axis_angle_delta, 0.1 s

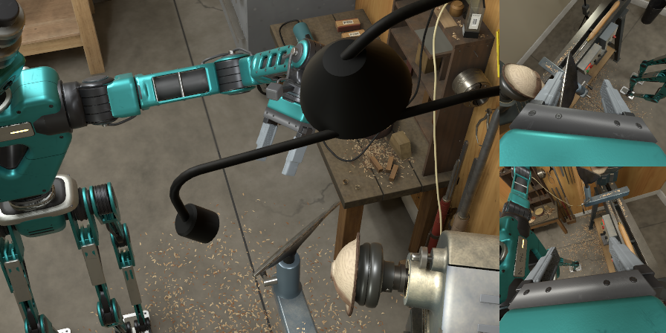R 343 -88 1315, 3 79 -61, 100 -7 -4, 94. L 362 538 1244, 49 -48 -73, -84 -48 -26, 71. Camera 1223 304 2279, -63 14 -76, 24 97 -3

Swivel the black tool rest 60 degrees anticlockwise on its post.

right position: 0.0 0.0 0.0
left position: 1.3 4.1 -2.7; rotation: 0.92 0.02 0.39 5.1
